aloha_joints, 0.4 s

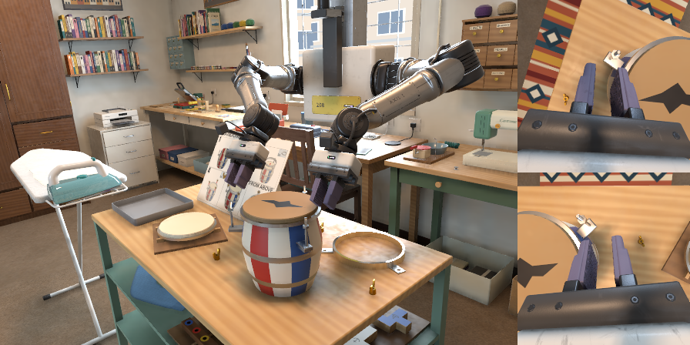R joints 100 -12 -127 50 -96 48 73, 723 96 241, 64 2 -76, 3 -100 0, 22. L joints 103 44 -123 80 71 -39 -127, 714 348 239, 64 2 -77, 3 -100 0, 22. Torso joints 392. Base. Camera 1359 767 536, -70 -65 -29, -67 74 -7
[1.803, 0.767, -2.141, 1.399, 1.243, -0.680, -2.217, 0.23, 1.751, -0.203, -2.222, 0.880, -1.682, 0.837, 1.273, 0.23, 0.392, 0.000, 0.000, 0.000]

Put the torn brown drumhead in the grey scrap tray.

[1.749, 0.754, -2.149, 1.384, 1.180, -0.639, -2.161, 0.23, 1.644, -0.211, -2.132, 0.820, -1.818, 0.868, 1.276, 0.23, 0.392, 0.000, 0.000, 0.000]
